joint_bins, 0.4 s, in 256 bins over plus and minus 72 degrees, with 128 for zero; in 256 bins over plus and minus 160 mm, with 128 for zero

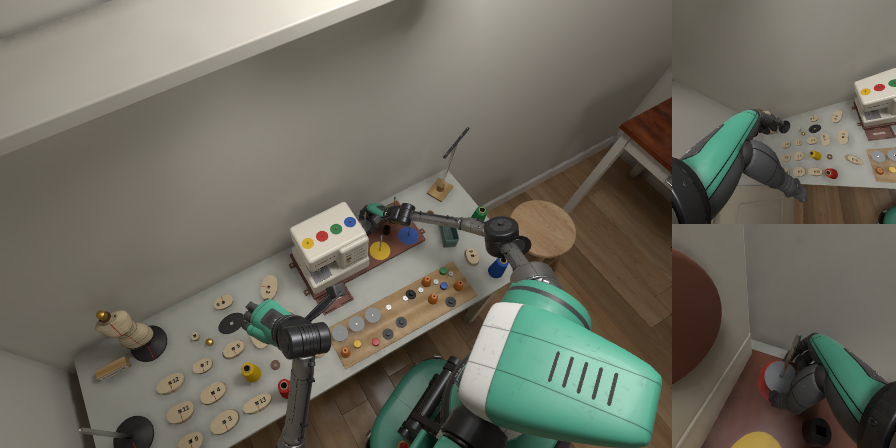R joints 56 47 -74 58 60 -23 57, 643 -349 38, 19 37 -91, 90 -44 1, 31, tips 15 15 124, 14 76 125, 6 46 62, -10 43 56, -22 42 51. L joints 110 43 -50 94 75 -115 43, 463 205 617, 0 0 -100, -100 0 0, 96, tips 15 12 123, 21 -106 124, 4 -106 125, -13 -107 122, -28 -104 102. Torso joints 298. Base. Camera 195 312 1507, 32 -36 -88, -79 -62 -4

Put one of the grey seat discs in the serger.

128 126 128 124 129 129 126 42 128 128 128 128 128 128 128 128 128 128 128 128 128 128 128 128 128 128 128 128 128 128 255 128 128 128 128 128 128 128 128 128 128 128 128 128 128 128 128 128 128 128
